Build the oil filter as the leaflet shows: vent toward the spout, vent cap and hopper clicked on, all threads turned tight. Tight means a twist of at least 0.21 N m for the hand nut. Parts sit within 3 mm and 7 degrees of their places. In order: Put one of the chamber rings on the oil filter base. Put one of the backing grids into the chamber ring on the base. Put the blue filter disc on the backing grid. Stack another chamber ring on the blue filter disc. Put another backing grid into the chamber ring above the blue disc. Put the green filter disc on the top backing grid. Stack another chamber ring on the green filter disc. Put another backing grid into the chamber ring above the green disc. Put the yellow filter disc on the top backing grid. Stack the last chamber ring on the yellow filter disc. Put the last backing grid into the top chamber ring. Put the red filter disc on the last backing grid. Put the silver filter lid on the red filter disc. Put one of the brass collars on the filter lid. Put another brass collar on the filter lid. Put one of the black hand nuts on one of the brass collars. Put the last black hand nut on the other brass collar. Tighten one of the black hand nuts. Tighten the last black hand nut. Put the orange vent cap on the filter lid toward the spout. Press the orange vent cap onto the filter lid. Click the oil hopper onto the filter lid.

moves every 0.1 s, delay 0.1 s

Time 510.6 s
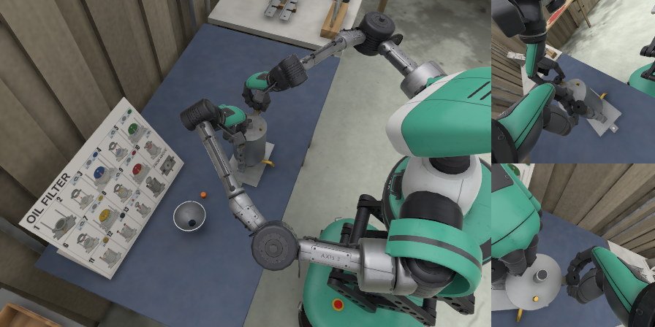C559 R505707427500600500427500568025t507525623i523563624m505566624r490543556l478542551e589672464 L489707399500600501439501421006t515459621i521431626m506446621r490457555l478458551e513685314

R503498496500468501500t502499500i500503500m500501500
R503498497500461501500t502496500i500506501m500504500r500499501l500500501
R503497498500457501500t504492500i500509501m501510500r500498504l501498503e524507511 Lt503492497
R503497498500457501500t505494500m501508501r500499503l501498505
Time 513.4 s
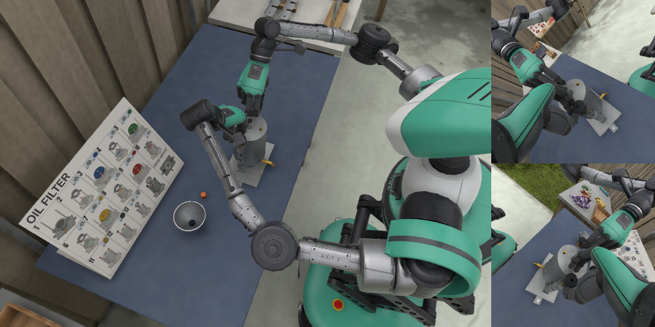C559 R506706426500600500464500407036t515520625i523571625m506571625r490541566l478539559e590682465 L489707399500600501439501421006t514459621i520430626m506446621r490457555l478458551e513685314

Rt502518495i499497498m500498498r500500498l501501499
Rt503535488i498490496m499491495r500500497l501501497
Rt505546480i498482493m499483492r500500497
Rt505542481i499486495m499487494r500500497l501500497 Lm500500501
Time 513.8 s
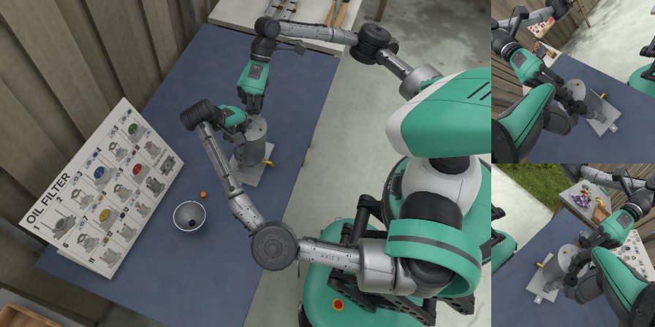C559 R506706427500600500463500407025t515524624i523563624m506564623r490541565l479539558e591682465 L489707399500600501439501421006t514459621i520431626m506446621r490457555l478458551e513685314

Rt506544480i498482494m500483493r500500497
Rl500500498
R502496493500506501500r500500497l500500498e505496503 Lt503492497
R502497493500517500500t506543480i498484494m499484493l500500498 Lt503493498m500499500
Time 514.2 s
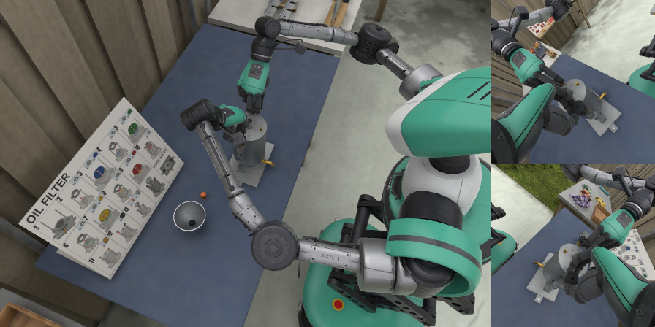C559 R506706427500600500463500407022t515525624i523562624m506563623r490540561l479540555e591682465 L489707399500600501439501421006t514459621i520431625m506446622r490457555l478458551e513685314

R502497494500528500500t506541481i498486494m499486493r500501497l500501498 Lt503494498i502514497
R501497494501537500500t508539483i498487495m499487494r500501497l500501498
R501497494501542500500t510537484i498488495 Li503513497
R501496494500543501500t514536486i498489496m499487495r500501498l500501499e518490507 Lt503494498m500499500
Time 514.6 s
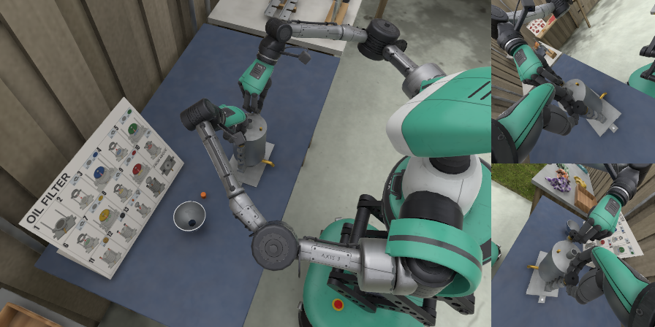C559 R506706427501600500432501427021t508526623i524561624m507563623r490541558l478540552e598680469 L489707399500600501439501421006t514459621i520431626m506445622r490457555l478458551e513685314

R501496494500543501500t518535487i498491497l500501499e512488504 Lt502495498
R501496494501543501500t522534487r500501499 Li502513497
R502496494501542500500t524532488i498493497r499501499 Lt502494498
R502496494501539500500t525530489m498487494 Li502514496
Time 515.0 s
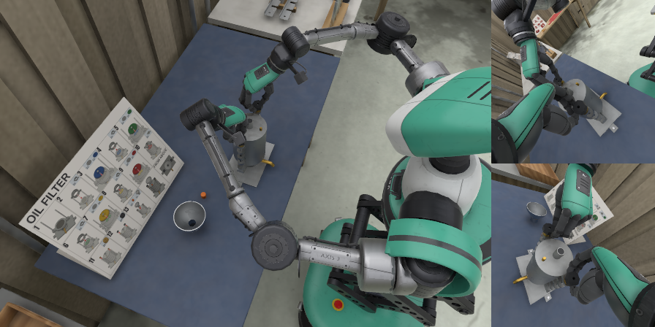C559 R506706427501600500402500479019t502528622i524559623m507565624r490542556l478542551e603676471 L489707399500600501439501421007t514459621i520431626m506445622r490457555l478458551e513685314

R502496494501529500500t527529490 Lt503493497
R502496495501515501500t522529490i498494498
R502497498t506525490i498493498m499480491 Lt503493497m500501500
Rt492510495i499495498m500487494 Lt503492497i502516496m500502499
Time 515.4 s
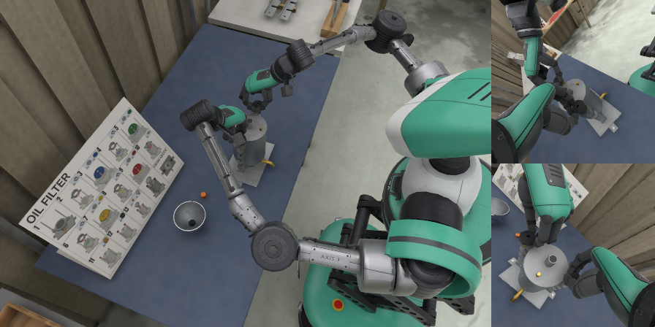C559 R505706425500600499402500519000t527547617i522556622m506565624r489543556l478542551e600675469 L489707399500600501439501421006t514458620i520429626m506444622r490457555l478458551e513685314

Rt491510496i499490497m500485494 Lt503491496i502517496
R506497498501509499500t491505499i500491498m500487496
R506497499501524499500t492503500i500492498e489493495
R506498499501533499500t492501501i500492498m499488496e482490491 Lt502492497
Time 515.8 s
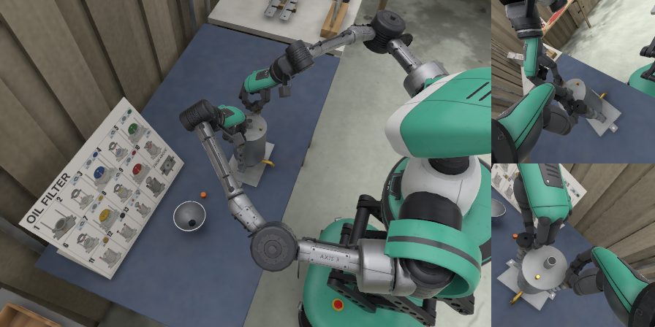C559 R505706425500600499403500524000t526551616i522558623m507563624r489543556l478542551e599674469 L489707399500600501439501421005t515458620i520429626m506446621r490457555l478458551e513685314

R507499499501535499500t491497503i499495499m499489497e480490489 Lt502493497
R508499499501528499500t492493503i500497499m498490497e483493490 Li502516496
Rt492491503i500498499m498491497e492498495
R509499500501505499500t493490503i500499500m498491497 Lt502494498m500499501
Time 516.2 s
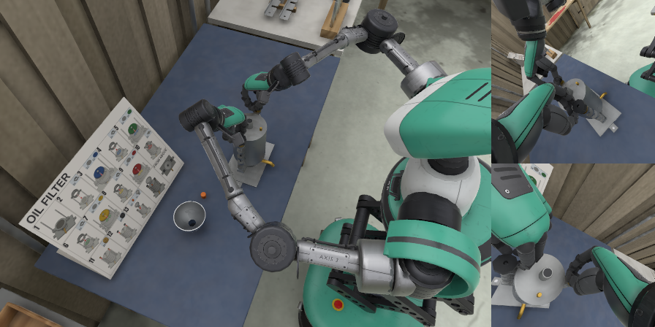C559 R504705425499600499422500563000t523548619i523558624m508566627r489543556l478542551e591670465 L489707399500600501439501421005t514457620i520429626m506446621r490457555l478458551e513685314

Rt493490504i500500501m498491498r500500501l501500501 Lt502495498
Rt493489504i500501501m498492498r500499502l501499502
Rt494490503i500502500m498493497 Lt501497499i501508499
Rt494487502i501508500m499498497r500500503l500500503 L509497492t500499500i500500501m500501499
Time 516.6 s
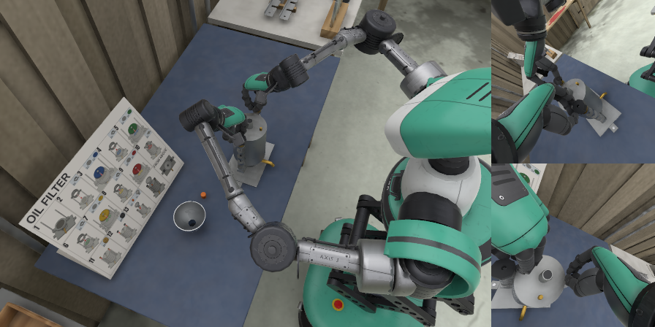C559 R504705425499600500424500565007t521541622i523558625m508568628r490542557l478541552e590670464 L489707399500600501439501421005t514458620i520429626m506445622r490457555l478458551e513685314

R507499500t496485501i501514501m499504498r500499504l500499503 L509497493t500501500i500499500m500500499
R506498501t497485500i501514500m499505498r501497505l501498506 L511498495t501501500i501499500m500498500
R504498502t499489500i500510500m499504498r501497504l501498505 L510498498t503501499i501500499m500497500
R502499503m499503499r500499503 L511499500t503501500m501495501
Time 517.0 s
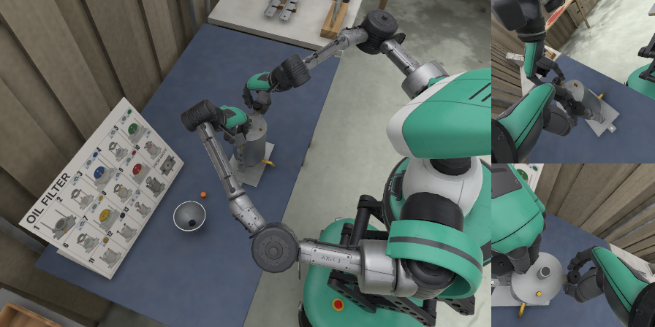C559 R506706426500600500425500566034t515523624i524571626m507574626r490540562l478540556e591671464 L490706398500600501438500421010t511461621i520425626m505446621r490457555l478458551e513685313

R502499502500494500500t500498500m500501500 L512498500499495500500t504513502i501494499m501482503r500502504l500502503
R503498500500483501500r500501501 L512498499500484500500t505520503i502492499m502475505
R504497499500471501500r500501501 L511498499500472500500t505522503i503495500m502470506r500502507l501502506
R504497499500462501500r500501501 L510499499500463500500t501511501i502500500m503471505r500500504l501500504e497504468
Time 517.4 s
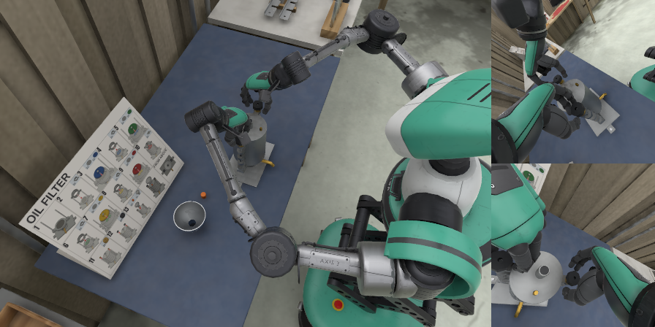C559 R505706427500600500418500557043t515518624i524575625m506576625r490539565l479539559e593672466 L491707398500600500448500415027t515472623i521421625m505440620r490459558l478460553e512687310

R502499501500458501500 L503499499500458500500t499502500i501504500m500495501r500500503l501500502e498499468
R500501501500457501500r500500501 L500501500501456500500i501505500m499506500r500500502l500500502
R499500501499456501500 L499501500501456500500t499498500i501504500m499510500r500500502
R500499501499456500500e505506502 L500500500500456500500r500500502
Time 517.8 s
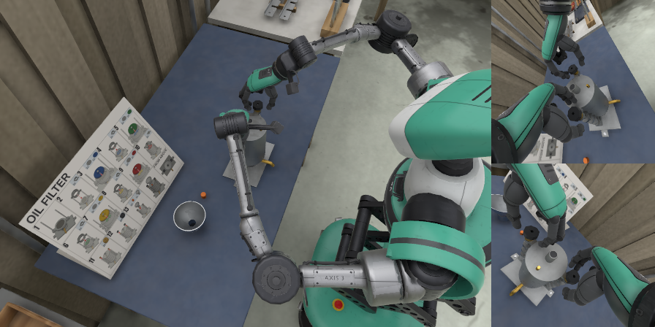C559 R507706426500600501400500502043t515518624i524575625m506576625r490540566l479539559e603676470 L493706398500600500504500400047t515482624i523422625m507419625r490459563l479460557e512687298

R501499501499456501500 L501499500500456500500i500501500r500500502l500500501
R500499500499456501500 L501499500500456500500
R500501500499456500500 L500500501500460500500r500501501l501500501
R499500500499456500500 L499500501500468500500
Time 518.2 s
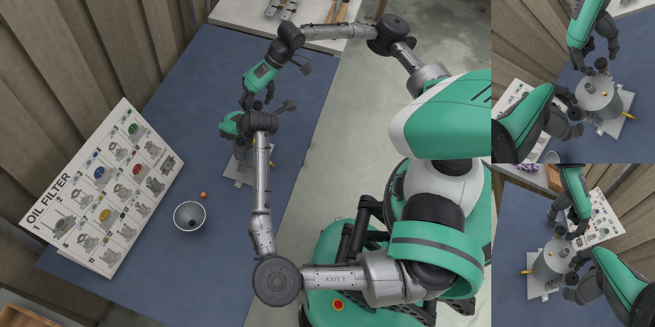C559 R507706427500600501420500441043t515518624i524575625m506576625r490540566l479539559e601679470 L493706398500600500564500423042t515482624i524424626m506425625r490459565l478460558e511684297

R500500500499457501500 L500500500500480500500
R500500499500457501500e468499483 Ll500501501
R501500499500461501500 L501500499499498500500
R500499499500469500500 Le500496500
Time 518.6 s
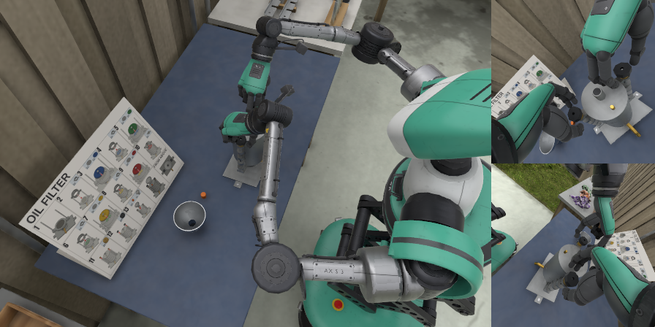C559 R506706427500600500471500404043t515518624i524575625m506576625r490540566l479539559e589681465 L493707398500600501585500447042t515481624i524424626m506425625r490460566l479461559e511682302

R500500500500480500500
hold
hold
hold
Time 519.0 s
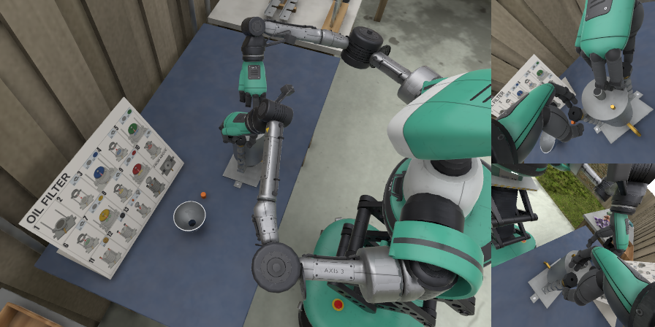C559 R506706427500600499503499400043t515518624i524575625m506576625r490540566l479539559e582680459 L493707398500600500585500447042t515481624i524424626m506425625r490460566l478461560e511681302

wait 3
R500501501
R499502503
hold
L500499500
